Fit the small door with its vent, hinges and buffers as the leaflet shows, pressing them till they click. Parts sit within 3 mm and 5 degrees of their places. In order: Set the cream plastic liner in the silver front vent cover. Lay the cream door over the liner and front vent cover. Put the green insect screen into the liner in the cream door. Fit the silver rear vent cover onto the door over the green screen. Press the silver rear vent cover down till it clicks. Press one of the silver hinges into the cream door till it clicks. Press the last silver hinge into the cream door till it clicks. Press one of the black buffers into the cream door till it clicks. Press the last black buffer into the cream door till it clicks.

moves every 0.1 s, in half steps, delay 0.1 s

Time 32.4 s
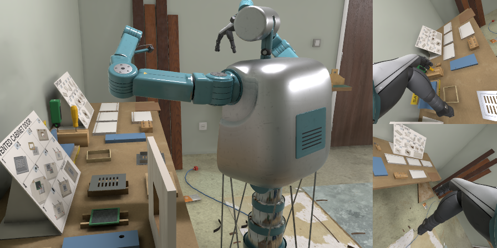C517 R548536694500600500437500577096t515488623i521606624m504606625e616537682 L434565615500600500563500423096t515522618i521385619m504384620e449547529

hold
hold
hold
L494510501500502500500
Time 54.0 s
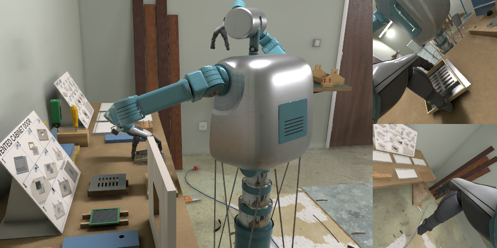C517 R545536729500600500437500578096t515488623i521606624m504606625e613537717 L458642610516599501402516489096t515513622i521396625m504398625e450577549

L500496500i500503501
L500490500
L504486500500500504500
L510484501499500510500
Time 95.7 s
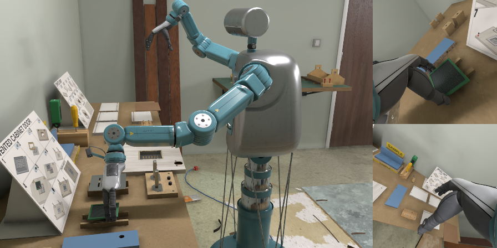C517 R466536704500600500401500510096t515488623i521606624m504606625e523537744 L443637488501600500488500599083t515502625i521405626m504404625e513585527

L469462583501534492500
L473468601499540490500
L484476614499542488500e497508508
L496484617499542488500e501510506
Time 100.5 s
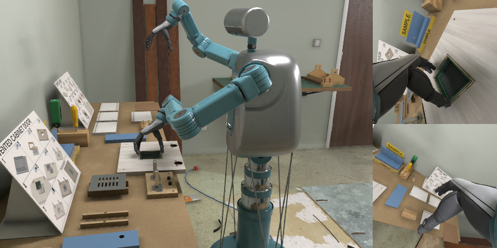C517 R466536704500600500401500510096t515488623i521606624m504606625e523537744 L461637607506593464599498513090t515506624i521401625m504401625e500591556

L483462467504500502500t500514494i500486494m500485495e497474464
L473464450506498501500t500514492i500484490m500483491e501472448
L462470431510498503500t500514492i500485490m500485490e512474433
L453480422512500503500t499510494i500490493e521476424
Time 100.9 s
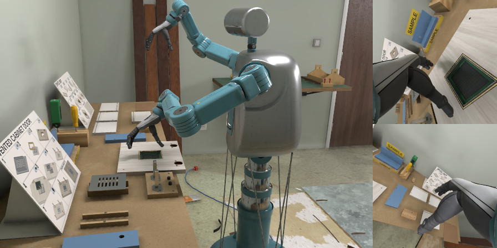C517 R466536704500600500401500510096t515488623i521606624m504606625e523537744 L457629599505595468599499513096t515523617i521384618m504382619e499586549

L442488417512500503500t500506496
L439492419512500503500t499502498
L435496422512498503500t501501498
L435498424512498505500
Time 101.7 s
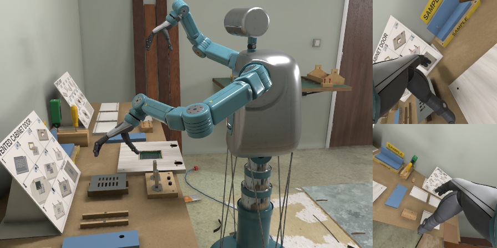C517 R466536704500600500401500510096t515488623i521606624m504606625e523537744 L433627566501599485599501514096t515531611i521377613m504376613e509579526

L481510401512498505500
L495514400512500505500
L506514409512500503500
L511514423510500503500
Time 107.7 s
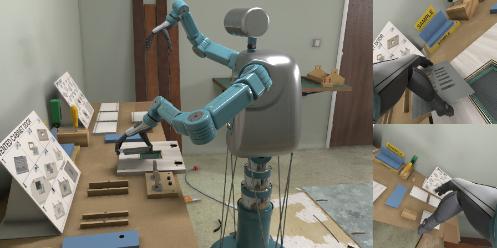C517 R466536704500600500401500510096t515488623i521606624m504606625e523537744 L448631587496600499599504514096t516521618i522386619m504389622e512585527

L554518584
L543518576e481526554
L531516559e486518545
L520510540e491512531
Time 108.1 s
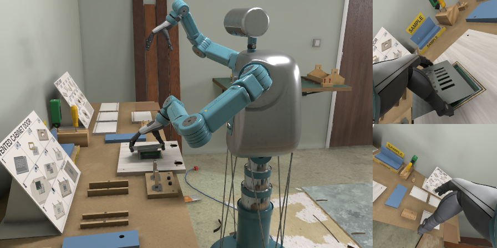C517 R466536704500600500401500510096t515488623i521606624m504606625e523537744 L460635606497600499599503513096t516521618i522386619m504389622e508592538

L510506521
L505502508
hold
L500500500
hold
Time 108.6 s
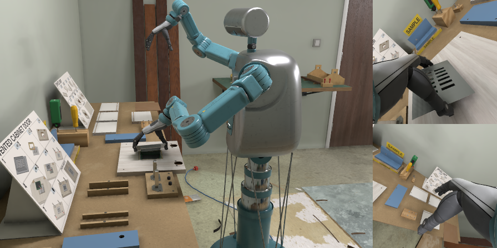C517 R466536704500600500401500510096t515488623i521606624m504606625e523537744 L462636610497600499599503513096t516521618i522386619m504389622e507593543

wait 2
L500500500504500502500
L500502500509500505500
L500504502515500507500
L498506502519502508500
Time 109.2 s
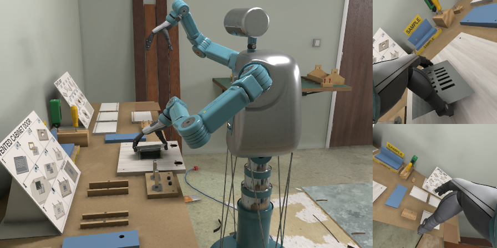C517 R466536704500600500401500510096t515488623i521606624m504606625e523537744 L462636610496600502599504513096t516521618i522386619m504389622e508594542

L498510502519502510500
L498512502515500509500
L500512502509500505500
L498510502504500502500
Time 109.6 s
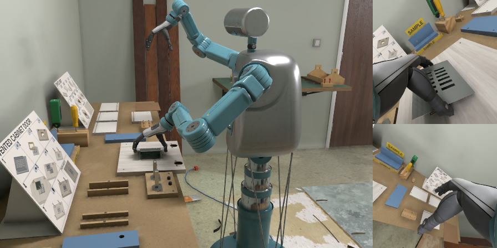C517 R466536704500600500401500510096t515488623i521606624m504606625e523537744 L461638611489598514599509514096t515521618i522386619m504389622e512596537

L500508502
L500506502i498509503
hold
hold
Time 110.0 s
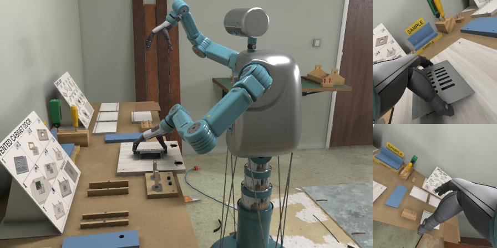C517 R466536704500600500401500510096t515488623i521606624m504606625e523537744 L461640612489598516599509514096t515521618i521386619m504389622e513597537

hold
Lt498497501i500504502m501503501
L500498500t500499500i501500500m501500500
Lt500501499i500499499m500499499
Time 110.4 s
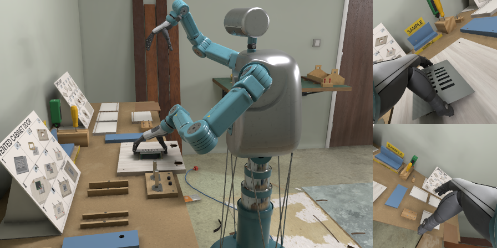C517 R466536704500600500401500510096t515488623i521606624m504606625e523537744 L461640612489598516599509514096t515521618i521385619m504388622e513597537

L500496500t500502499i499499499m500499499
Lt500503499i499498499m500498499
L500496500t499503498i500498498m500498498
L500492500t499507495i500494495m500491493
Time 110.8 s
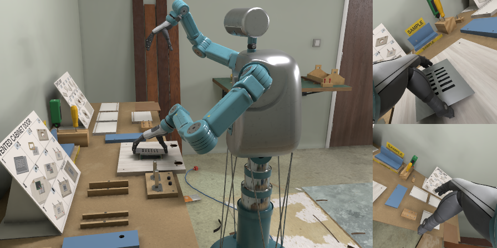C517 R466536704500600500401500510096t515488623i521606624m504606625e523537744 L461640612489598516599509514096t515523617i521383618m504386621e513597537

L500488500t499505496i500495496
L500482498t500503498m500494496
L500478498t501500500
L500478500
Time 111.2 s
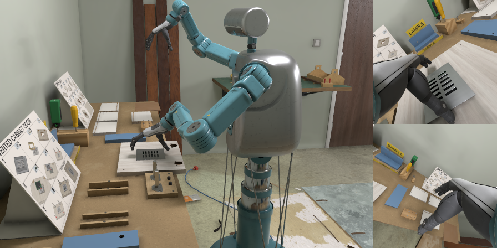C517 R466536704500600500401500510096t515488623i521606624m504606625e523537744 L461636612489598516599509514096t515529613i521378613m504377614e512596537

L500484502i500499500
L500492500
hold
L500500500
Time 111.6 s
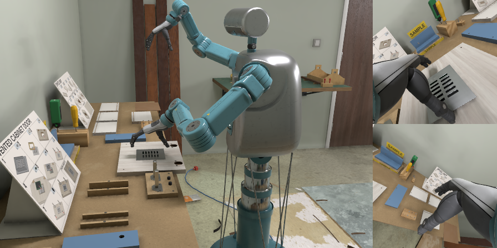C517 R466536704500600500401500510096t515488623i521606624m504606625e523537744 L461634612489598516599509514096t515529613i521377613m504377614e511595537

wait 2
L500500500498500500500t500495503i500507505m500505504
L500502500498500498500t500489507i500513509m500510508
L500502500496500496500t500489507i500514509m500511508
L500504500494500497500i500513507m500512507
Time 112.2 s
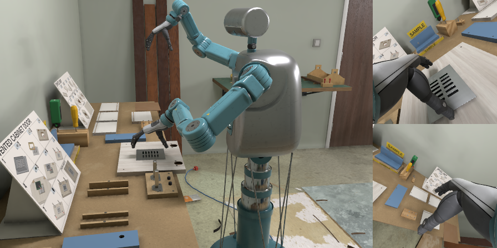C517 R466536704500600500401500510096t515488623i521606624m504606625e523537744 L461634612489598515599509514096t515522618i521385620m504384620e511595537

L500506500493500495500m500506503e489492507
L500506500493500495500t500497501m500505502
L500504498491500495500t500494503m500504501
L502506500491502495500t500495502
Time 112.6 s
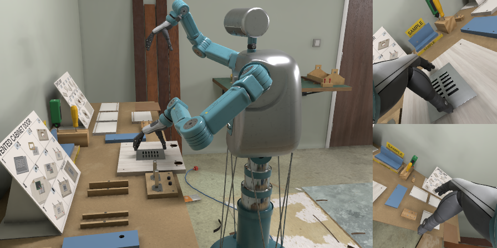C517 R466536704500600500401500510096t515488623i521606624m504606625e523537744 L461635612493599510599506513096t515516621i521396625m504393625e509594539

L502504500493502495500t500496502
L500504500494500497500i500502501m500502501
L500506498492500497500t500493502i500506502m500504501
L500506500491500495500t500499500i500501500m500501500
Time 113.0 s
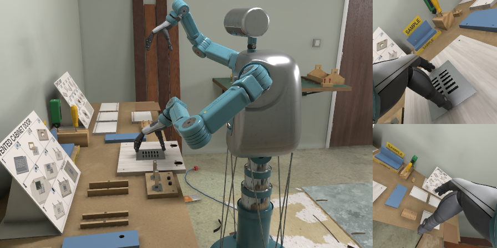C517 R466536704500600500401500510096t515488623i521606624m504606625e523537744 L462636611496600505599503512096t515511623i521397625m504396626e508594541

L500508500493500495500i500498499m500499499
L500512500496500496500
L500518500t500501500
L500522500498500498500m500499500
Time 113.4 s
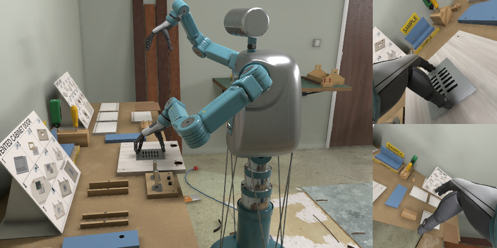C517 R466536704500600500401500510096t515488623i521606624m504606625e523537744 L462638611499600500599501512096t515510623i521401626m504396625e507594543

L500526500
L502530500i501495498
L502532498i501494498
L502532498i501493498
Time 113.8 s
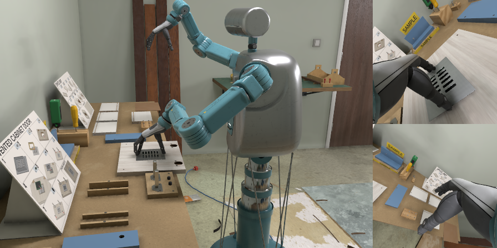C517 R467536704500600500401500510096t515488623i521606624m504606625e523537744 L462640611498600500599502512096t514512623i521400626m503397624e507595543

L504526498t501497501i501493498m501498502
L504516498i500494498
L504498498t502496501i500499499m501497502
L502478498i500502501m501497502
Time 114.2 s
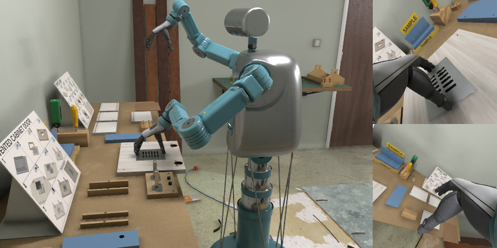C517 R466536704500600500401500510096t515488623i521606624m504606625e523537744 L462640611498600499599502512096t515511623i521393624m504396625e507595544

L498468498t500495502i500505502m500501501
L500468500t500501500i500501501m500501500e492482497
L502482500m500501499e494486497
Lt500503499
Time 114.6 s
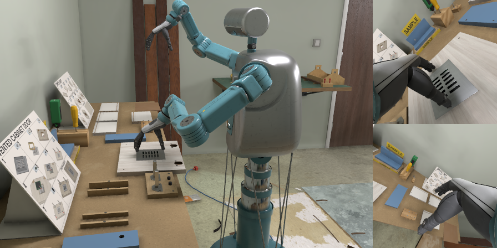C517 R466536704500600500401500510096t515488623i521606624m504606625e523537744 L462635611500600500599500512096t515508624i521397625m504396626e506593543

hold
hold
hold
Lm500501500
Li498500500m500515499
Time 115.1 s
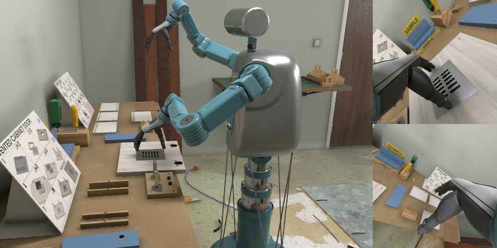C517 R466536704500600500401500510096t515488623i521606624m504606625e523537744 L462634611500600500599500512096t515511623i521396625m504396625e506592543

Lt500501500i496499500m500540487
Li495499499m501554464
Li496499499m502541453
Lt500501500m502519465
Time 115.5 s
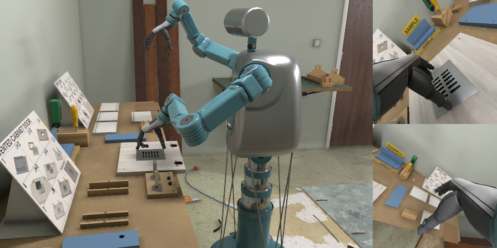C517 R466536704500600500401500510096t515488623i521606624m504606625e523537744 L462634611500600500599500512075t515512623i517397625m505447601e506592543

hold
Lm500501495
hold
L500496498t500494501i500506500
L500488496t500489501i500511500
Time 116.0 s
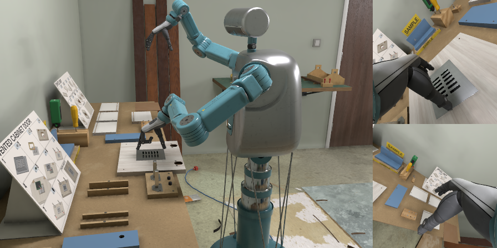C517 R466536704500600500401500510096t515488623i521606624m504606625e523537744 L462634611500600500599500512070t515512623i516398625m506456575e506592543

L503474484t500486501i500512499
L505458469t500488497i500511491
L507448449t499488490i500513483
L510446431t500487483i500511485
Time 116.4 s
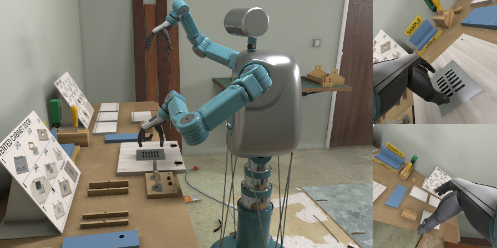C517 R466536704500600500401500510096t515488623i521606624m504606625e523537744 L462629608500600500599500512048t516497624i516413623m506456575e506590540

L512452415500498500500i501510491
L514462406t501490491i501503497
L515474402t501491497i501504500e555454415
L515484400500498498500t500497499i500503500
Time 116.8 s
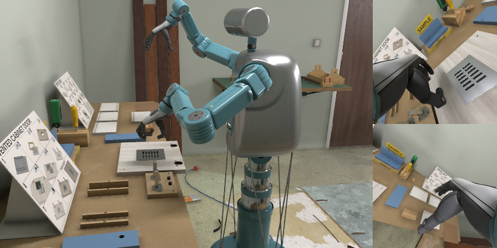C517 R466536704500600500401500510096t515488623i521606624m504606625e523537744 L465619591499600500599501513027t516483607i516426607m506456575e513583525

L517490396t500497500
L516494392
L516498392t500502500
L517502394500498500500t500499499i500504499m500500498
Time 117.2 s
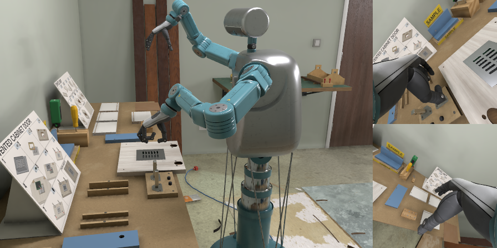C517 R466536704500600500401500510096t515488623i521606624m504606625e523537744 L469616569500600500599500514020t516478607i517429608m506456575e529572508

L517506396t500501500i500501500m500500499
L515510398t501496499i501504499m500500499
L516514404t501499500i500498500m500500501
L514520414500498500500t500499500
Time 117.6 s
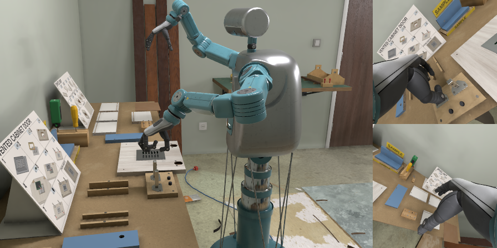C517 R466536704500600500401500510096t515488623i521606624m504606625e523537744 L472617550500600500599500514019t516478606i517431607m506456573e547557499

L510520435
L506516459
L504510478
hold
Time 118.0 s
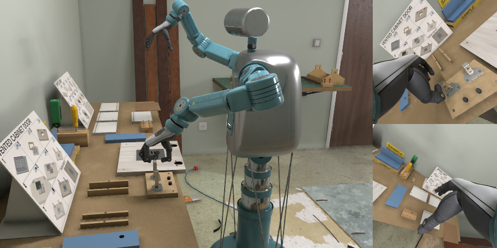C517 R466536704500600500401500510096t515488623i521606624m504606625e523537744 L475621533500600500599500515019t517477606i517429607m506456574e556548497

hold
hold
L498506502
L498514502
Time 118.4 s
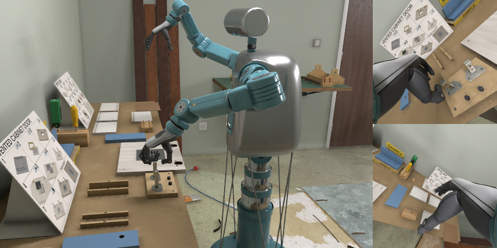C517 R466536704500600500401500510096t515488623i521606624m504606625e523537744 L475622532500600500599500515019t517477606i517429607m506456574e556548497

L498526502
L496534502
L498536502
L500534500
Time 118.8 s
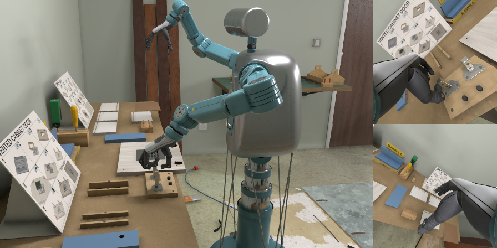C517 R466536704500600500401500510096t515488623i521606624m504606625e523537744 L474627533500600500599500515019t517477606i517429607m506456574e554550497

L500526500
L500516500
hold
L500502500
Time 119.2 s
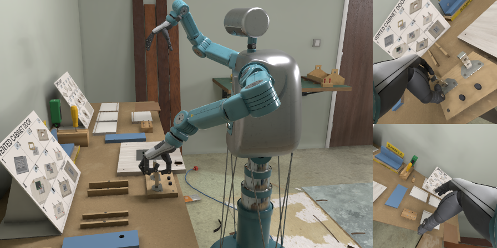C517 R466536704500600500401500510096t515488623i521606624m504606625e523537744 L474632533500600500599500515019t517477606i517429607m506456574e553553498

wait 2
Rt500505501i500495501m500495500 Lt501495500i500504500
hold
Rt500504501i500495501m500495500 Li500504501
Rt500506500i500495500m500495500 Li500504501
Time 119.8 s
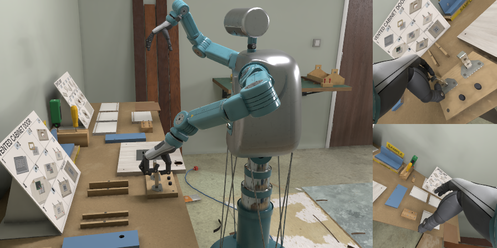C517 R466536704500600500401500510095t515492624i521601625m504603625e523537744 L474632533500600500599500515014t517473606i517432607m506456574e553553498

Rt500506500i500495500m500495500 Lt500499500i501505500
Rt500505500i500496500m500495500 Lt500499500i501505500
Rt500505500i500496500m500495500 Lt500498500i501505500
Rt500505500i500495500m500495500 Lt500497500i500505500
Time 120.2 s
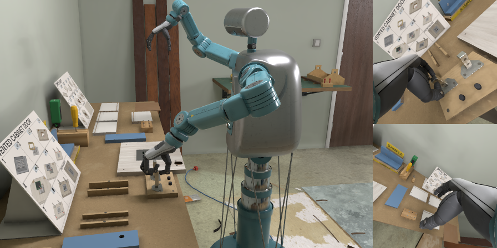C517 R466536704500600500401500510083t515498624i521595625m504597625e523537744 L474632533500600500599500515009t518471606i518437608m506456574e553553498

Rt500505500m500495500 Lt500497500i500505500
Rt500505500i500496500m500495500 Lt500497500i500505500
Rt500505500i500495500m500495500 Lt500496500i501505500
Rt500505500m500495500 Lt501498499i501503498
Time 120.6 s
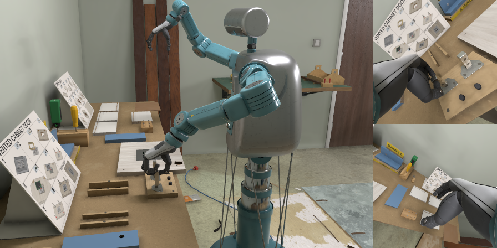C517 R466536704500600500401500510071t515504624i521590625m504590625e523537744 L474632533500600500599500515003t517468607i518442609m506456574e553553498

Rt500505500i500496500m500495500 Lt501492495i502509494m500500497
Rt500505500i500495500m500495500 Lt502485491i503514489
Rt500504500i500495500m500495500 Lt501484491i503516489m500500497
Rt500504500i500495500m500495500 Lt502482490i504518488m500500497
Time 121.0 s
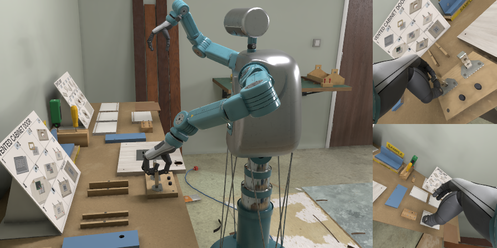C517 R466536704500600500401500510059t515510624i521584625m504584625e523537744 L474632533500600500599500515002t518467606i519443608m506456572e553553498

Rt500504500i500495500m500495500 Lm500500497
Rt500504500i500495500m500495500 Lm500500497
Rt500504500i500495500m500495500 Li504518488m500500497
Rt500504500i500495500m500495500
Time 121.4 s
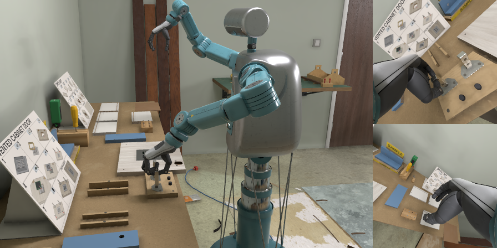C517 R466536704500600500401500510048t515515624i521578625m504578625e523537744 L474632533500600500599500515002t518467607i518443609m506456568e553553498

Rt500504500i500495500m500495500 Lm500500497
Rt500504500i500495500m500495500
Rt500504500i500495500m500495500
Rt500504500i500495500m500495500 Lm500499498
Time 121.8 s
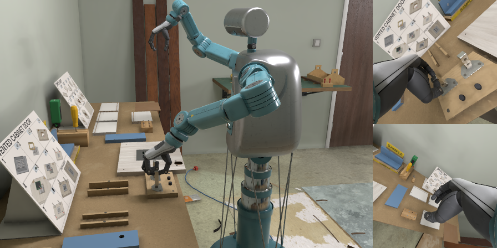C517 R466536704500600500401500510037t515519624i521572626m504572625e523537744 L474632533500600500599500515002t518467607i518443609m506456565e553553498

Rt500504500i500494500m500495500
Rt500504500i500494500m500495500
Rt500504500i500494500m500495500
Rt500505500i500494500m500495500
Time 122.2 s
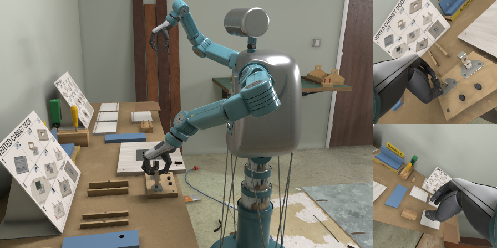C517 R466536704500600500401500510026t515524624i521565626m504565625e523537744 L474632533500600500599500515002t518467607i518443609m506455563e553553498

Rt500505500i500494500m500495500
Rt500505500i500494500m500495500
Rt500505500i500494500m500495500
Rt500505500i500494500m500495500
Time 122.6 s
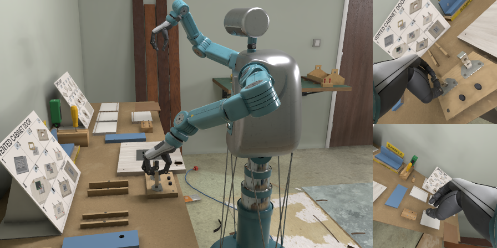C517 R466536704500600500401500510014t516530624i521557626m504559625e523537744 L474632533500600500599500515002t518467607i518443609m506455563e553553498

Rt499505500i500495500m500495500
Rt499505500i500496499m500495500
Rt500505500m500496500
Rt500505500
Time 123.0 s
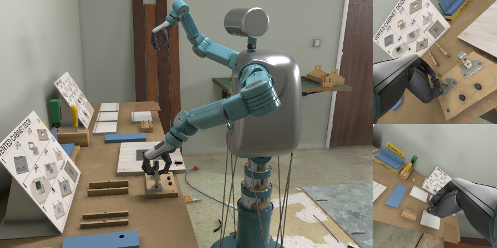C517 R466536704500600500401500510002t515535625i521551626m504553626e523537744 L474632533500600500599500515002t518467607i518443609m506455563e553553498

R498504496500498500500t500506500 L500498500
R495514488500494500500t500503499i500498499m500499499e506496503 L500494500
R490530473500488500500t501513495i499491497m500496498e511494507 L500484500
R484546457500482500500t502516493i499489495m500495497e505504506 L500472502500504500500
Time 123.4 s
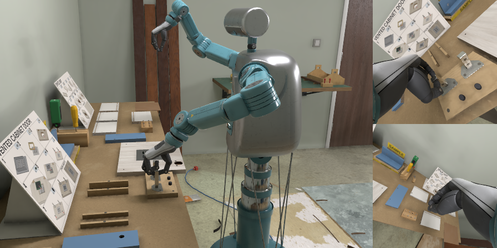C517 R465538702500600500400500508000t515540625i521551625m504550625e523537744 L474632533500600500599500515002t518467607i518443609m506455563e553553498

R479564444500476500500t501507498i500495498m500498499e492520499 L500454502500512500500
R474578432500470500500t501502499i500498499m500501500 L500436502500524500500
R471590426500468500500t501501499m500501500 L503422506500538498500
R469592424498468500500i500498499 L503408510500552498500e534462501
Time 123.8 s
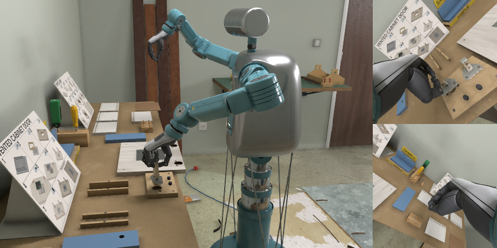C517 R461550691500600501400501492000t514541624i521550625m504549625e522541743 L474623533500600500600500506002t518467607i518443609m506455563e556548497

R469592426498468500500m500499500 L503400512502560500500e534470501
R471592428500466502500e473560472 L505394516502566500500
R472592430500466502500 L506394520502568500500
R472594430500468500500 L506396526500568500500
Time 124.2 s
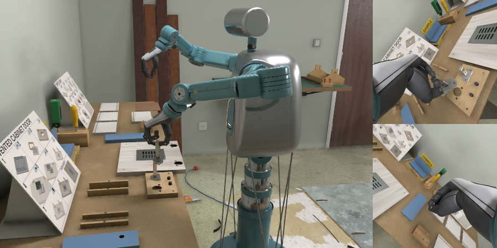C517 R455569676500600501405500468000t515541623i522550625m504549625e516551738 L475602536500600500594499466002t518467607i518443609m506455563e562541498

R472594430500468500500 L509400531500566500500
R472596430498466500500 L513404537502566500500
R472598430498466502500 L518412547502564498500
R474598430500466502500 L521422556500564498500
